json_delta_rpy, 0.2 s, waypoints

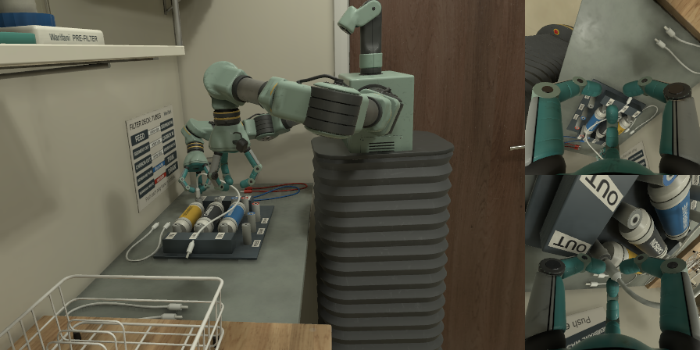R 598 -104 93, -9 55 -83, -5 83 56, 22, tips 0 -19 132, 16 10 131, -16 10 132. L 407 376 255, 0 0 -100, 57 82 0, 32, tips 0 24 133, 21 -12 133, -21 -12 133. Base. Camera 270 1345 552, 7 -96 -27, -100 -5 -6

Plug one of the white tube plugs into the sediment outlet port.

{"right": {"position": {"x": 0.0, "y": 0.0, "z": 7.3}, "rotation": {"roll": -12.0, "pitch": -2.1, "yaw": 0.2}, "grip": 0.17, "thumb": {"thumb_x": 0.0, "thumb_y": -0.7, "thumb_z": 0.7}, "index": {"index_x": 0.9, "index_y": 0.4, "index_z": 0.8}, "middle": {"middle_x": -0.7, "middle_y": 0.4, "middle_z": 0.9}}, "left": {"position": {"x": 0.2, "y": 0.0, "z": -0.1}, "thumb": {"thumb_x": 0.0, "thumb_y": 0.1, "thumb_z": 0.5}, "index": {"index_x": 0.1, "index_y": -0.1, "index_z": -0.1}, "middle": {"middle_x": -0.4, "middle_y": 0.3, "middle_z": 0.3}}}
